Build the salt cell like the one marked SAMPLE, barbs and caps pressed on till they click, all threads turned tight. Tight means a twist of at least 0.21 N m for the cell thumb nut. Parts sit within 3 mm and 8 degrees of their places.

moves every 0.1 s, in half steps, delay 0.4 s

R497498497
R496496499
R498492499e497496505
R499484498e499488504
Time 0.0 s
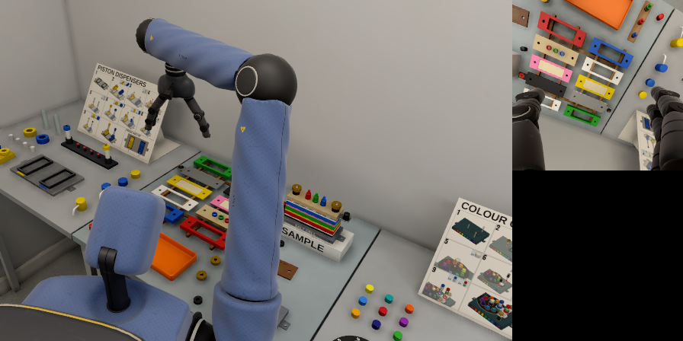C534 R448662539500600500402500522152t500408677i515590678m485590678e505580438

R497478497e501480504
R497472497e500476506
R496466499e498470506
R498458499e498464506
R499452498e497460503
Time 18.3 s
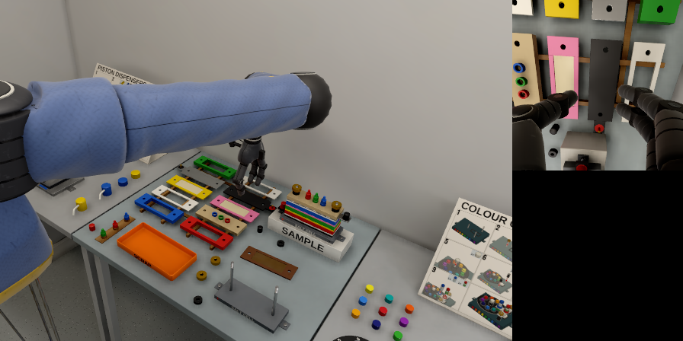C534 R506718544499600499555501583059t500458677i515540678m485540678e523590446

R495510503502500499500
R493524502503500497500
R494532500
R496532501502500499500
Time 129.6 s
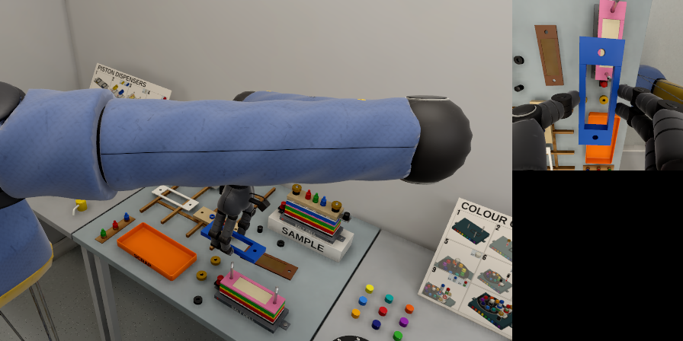C534 R497691447498600498444497417050t500464676i515536678m485536678e553566370

R509530488
R500520500
R496510499
R496504499501500498500
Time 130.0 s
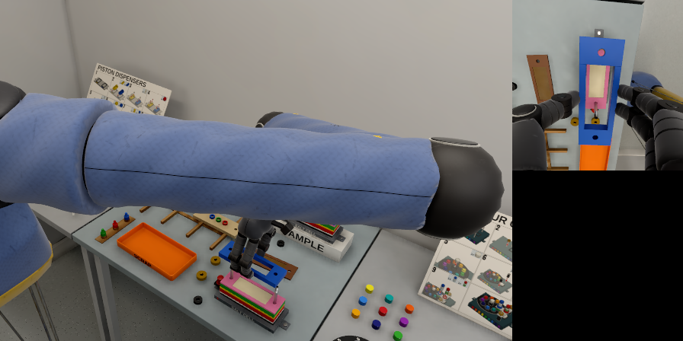C534 R509696433497600497444496417050t500464676i515536678m485536678e553569348

R497504497
R496504499
R496504499
R498504501
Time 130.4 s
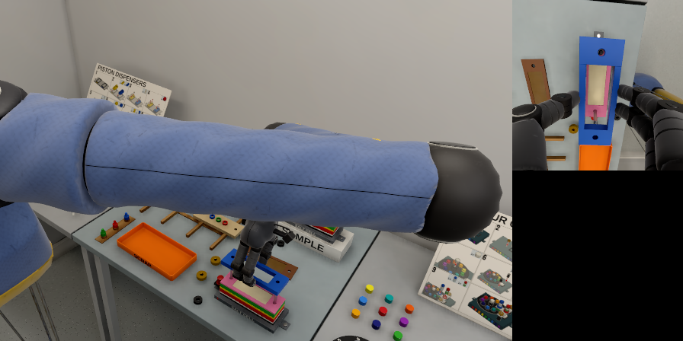C534 R510701432498600497444496417050t500464676i515536678m485536678e553570347

R498504501
hold
hold
hold
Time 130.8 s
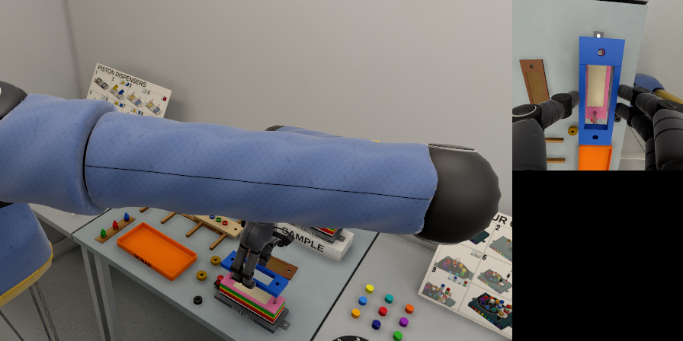C534 R509702432498600497444497417050t500464676i515536678m485536678e553571347

R496502499
R496506499
R498510499
R498510499
R496510499
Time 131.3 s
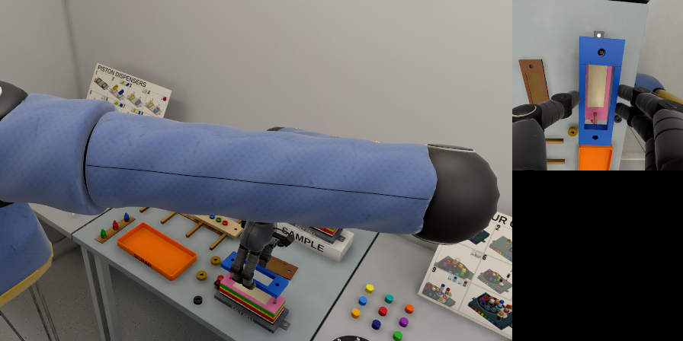C534 R509703432498600497444497417050t500464676i515536678m485536678e553571348

R496506499
R496504499502500501500
R496504499
hold
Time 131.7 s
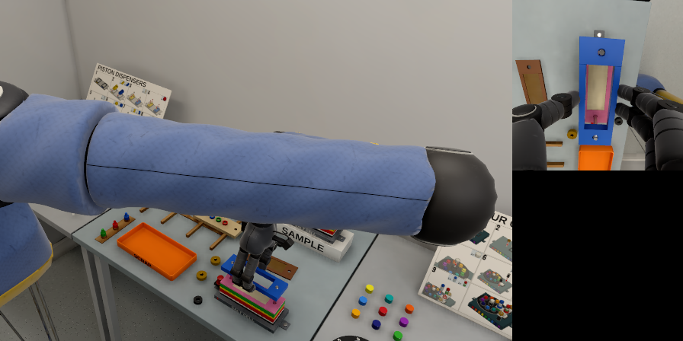C534 R510706432498600497444497417050t500464676i515536678m485536678e553573348

hold
hold
R498510501
R498522499
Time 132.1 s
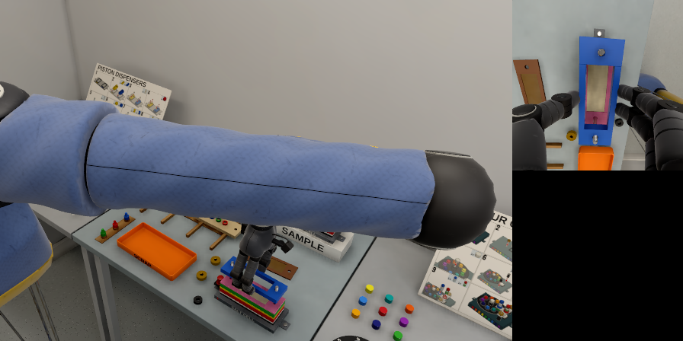C534 R509708432498600498444497417050t500464676i515536678m485536678e553574348

R496530499
R498532499
R498526499
R496518499e498508506
Re499498504
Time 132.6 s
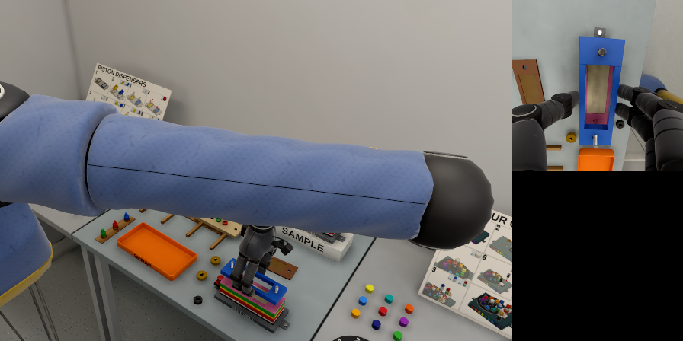C534 R509710432498600498444497417050t500464676i515536678m485536678e553575349

R498500499t500515496i500488498m500488498
Rt500505499i500496499m500496499
Rt500499500i500501500m500501500
Rt500498500i500502500m500502500
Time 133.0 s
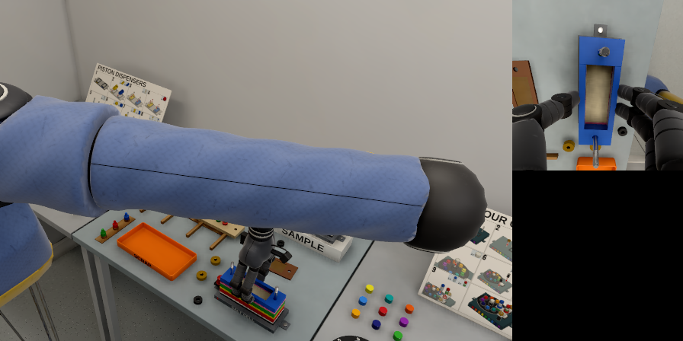C534 R509717432498600498444497417050t500464676i515536678m485536678e553578351

Rt500497500i500503500m500503500
hold
Ri500502500
Rt500498500i500501500
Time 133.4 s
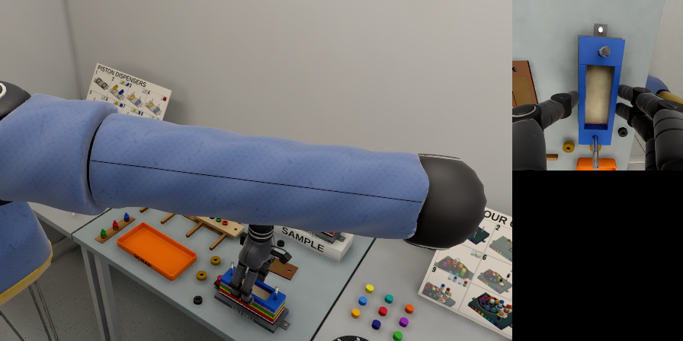C534 R509717432498600498444497417053t500462676i515538678m485538678e553577351

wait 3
R496476501
R495454503
R485434517
R472428534
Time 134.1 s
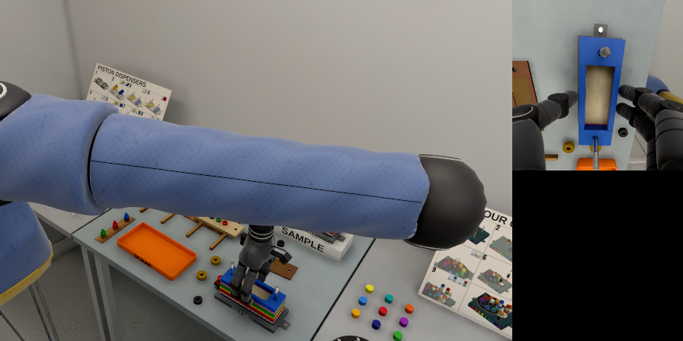C534 R510717432498600498444497417059t500459676i515540678m485540678e553577351

R461430560
R450444578e500474593
R443458588e495476612
R441472588
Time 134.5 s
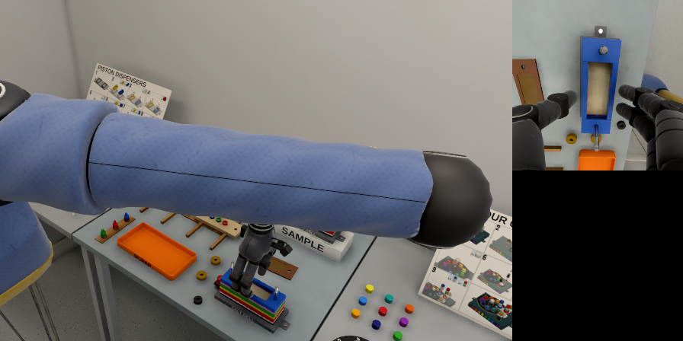C534 R509709433498600498444497417059t500458676i515540678m485540678e553574350

R441478588501498498500
R441484590
R439492589e479500608
R438496591e473502609
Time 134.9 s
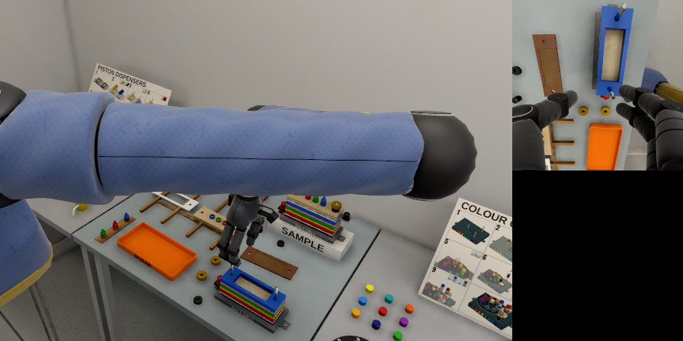C534 R499697449498600498444497417059t500458676i515540678m485540678e553568369

R440502592e471506602
R440506592e465510600
R440506592e462508597
R438510591502500499500
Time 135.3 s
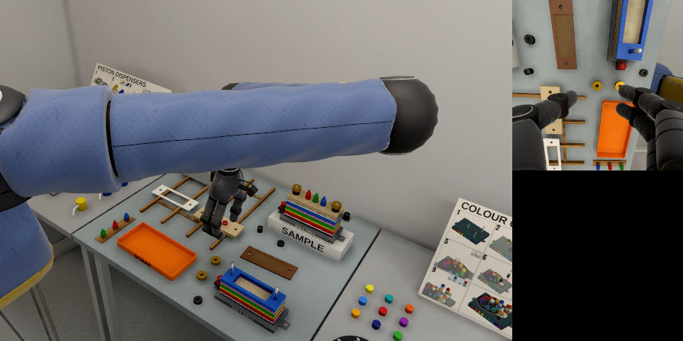C534 R488694468499600498445498417059t500458676i515540678m485540678e549567394

R441512590504498499500
R441514590
R441520590
R441524590e443522588
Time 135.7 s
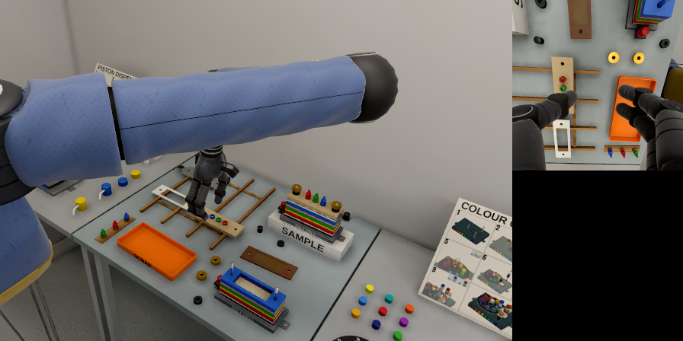C534 R475696489499600498445498417059t500458676i515540678m485540678e541568417

R441526590502500499500
R443530588
R444536584
R448544579
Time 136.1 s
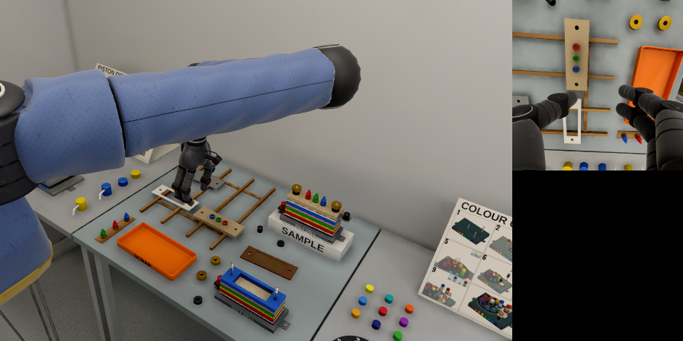C534 R463700508499600499445499416059t500458676i515540678m485540678e531572437

R454552571
R462556558e443540549
R474552536
R487540517
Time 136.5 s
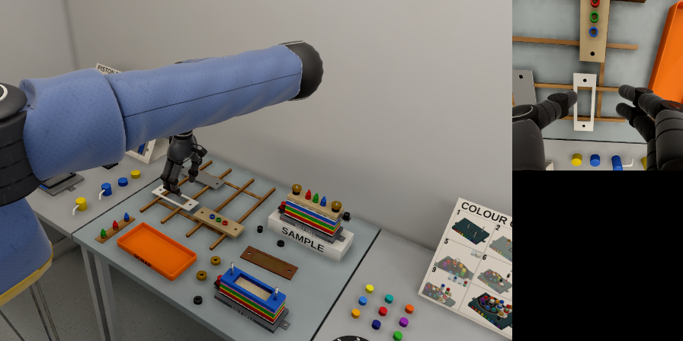C534 R452707528500600499445499416059t500458676i515540678m485540678e517578455

R497524503
hold
R497498497
hold
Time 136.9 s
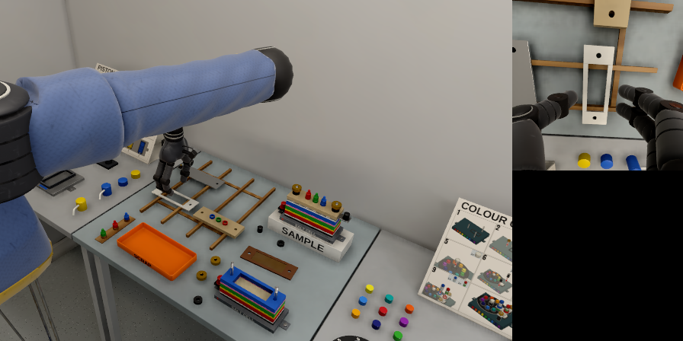C534 R444718540500600499445499416059t500458676i515540678m485540678e505586466

hold
hold
R498510499498500501500
R499522498495500503500
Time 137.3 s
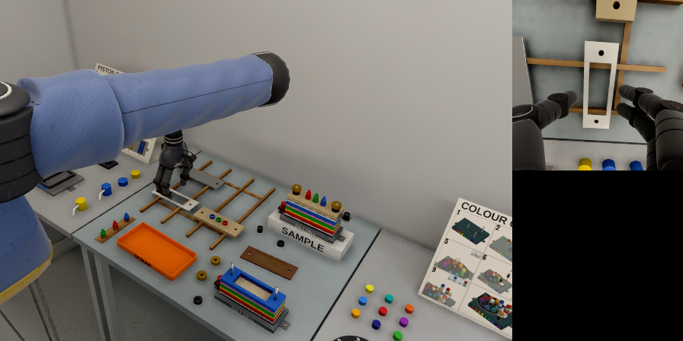C534 R444722541500600500445500416059t500458676i515540678m485540678e504588466

R499532498
R499532502498500501500
R498526499
R498520499
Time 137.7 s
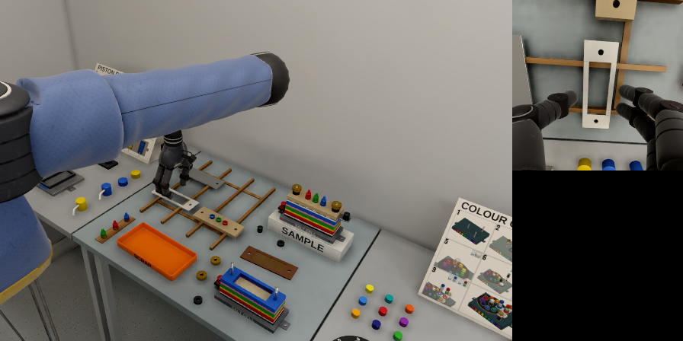C534 R443723541499600499445499416059t500458676i515540678m485540678e504589466

hold
hold
R498500499
Rt500504500i500496500m500496500
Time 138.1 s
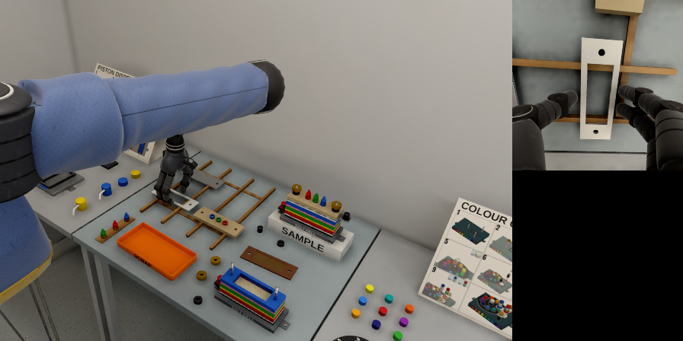C534 R444730541498600496446496416059t500458676i515540678m485540678e502594467

Rt500505500
hold
R498500499t500505500i500496500m500495500
Rt500499500i500496500
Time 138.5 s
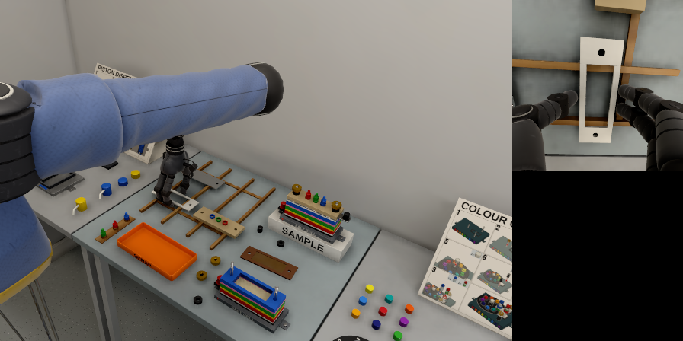C534 R444731541498600496446496416059t500458676i515540678m485540678e502594467

Rt500501500i500500501m500500501
Rt500504499i500498500m500497500
Rt500509498i500495499m500495499
Rt500510498i500492499m500492499
Rm500492498
R498498499t500509498i500491498m500491498
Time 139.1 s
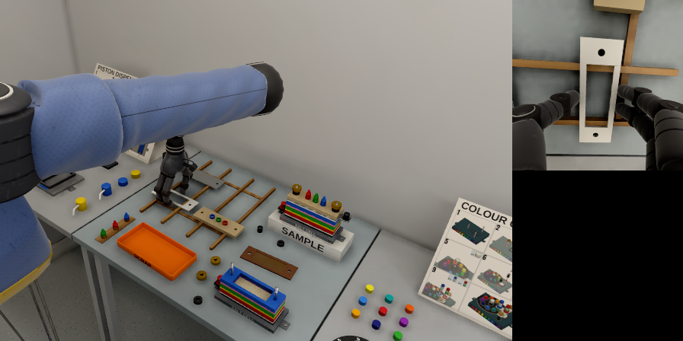C534 R443731541497600496446495416054t500462677i515539678m485539678e501594467

R498492499
R498482499
R498470499i500492499m500492499
R498464499
R498466499
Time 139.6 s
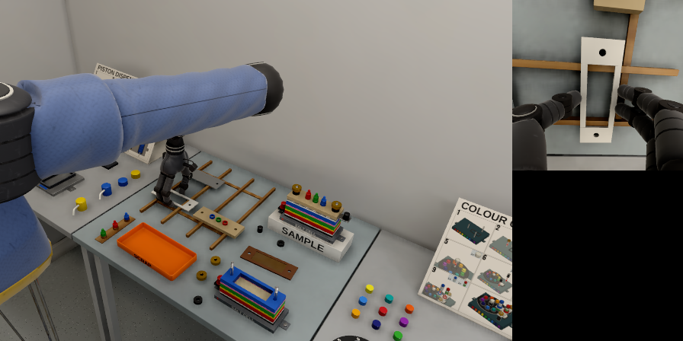C534 R443731541498600496446495416051t500465676i515538678m485538678e501594467

R496472499
R496482499
hold
hold
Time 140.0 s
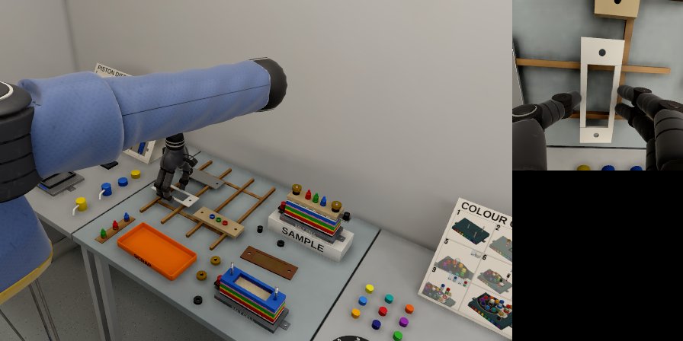C534 R444725541498600497445496416051t500465676i515538678m485538678e503591466

hold
R503480490
R510462478e520476487
R524450457e542466466
R536450435e557466451
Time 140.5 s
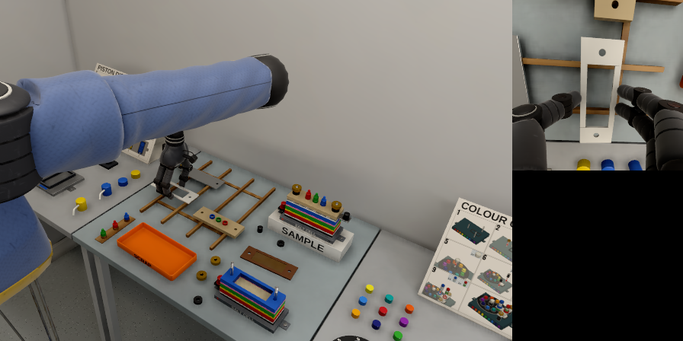C534 R444722541498600497445496416051t500465676i515538678m485538678e504589466

R547450424e567466435
R552454414e569470427
R553458411e565472426
R551466408e562476423
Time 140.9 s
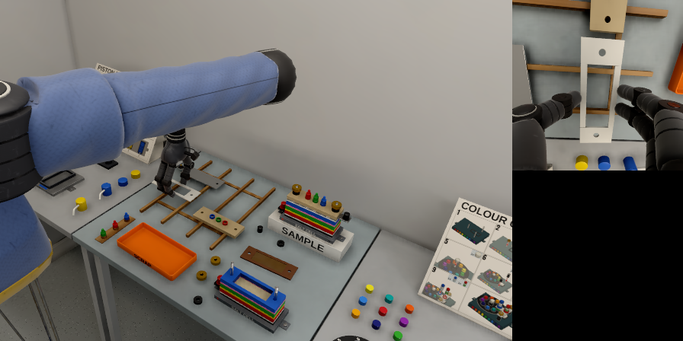C534 R446716536498600497445496416051t500465676i515538678m485538678e509585462

R553466411498500501500
R556468407
R556474407496502501500
R556474407
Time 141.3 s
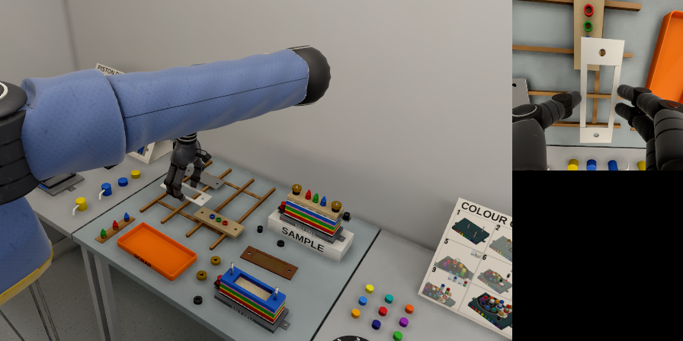C534 R457707518498600497445497416051t500465676i515538678m485538678e523577447

R554476407e549478403
R554478405e543478400
R554480407e541484395
R556480407e535490391
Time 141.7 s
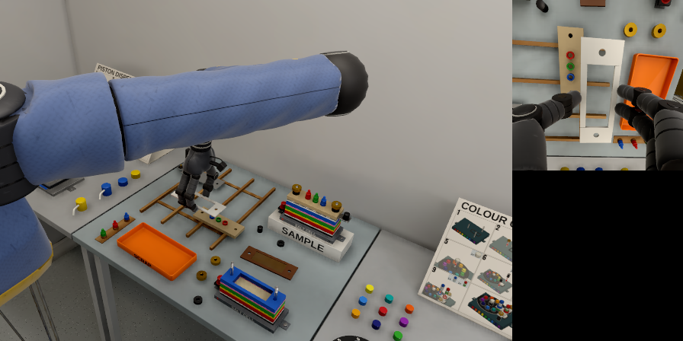C534 R469700499497600497445496417051t500465676i515538678m485538678e536573428

R556482407e532490387
R556484407498502501500
R557488403
R554492405
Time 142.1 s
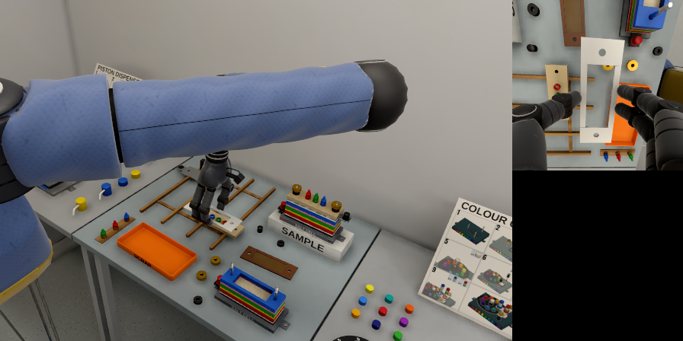C534 R482696478497600496445495417051t500465676i515538678m485538678e546568406

R556496405e509500382
R554502407
R550512414
R543524425
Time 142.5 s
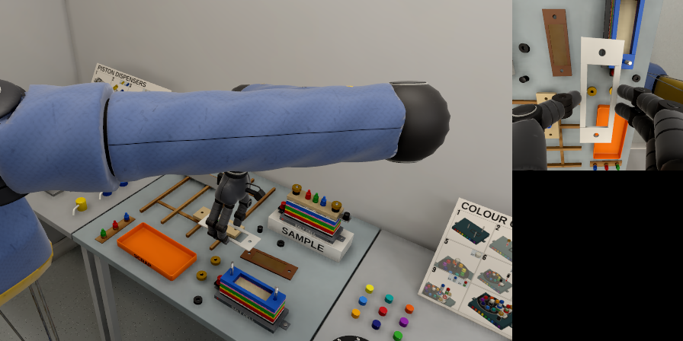C534 R494693458496600496444494417051t500465676i515538678m485538678e552567380

R526534455
R509532484
R501522498499500498500
R498512501e500502506
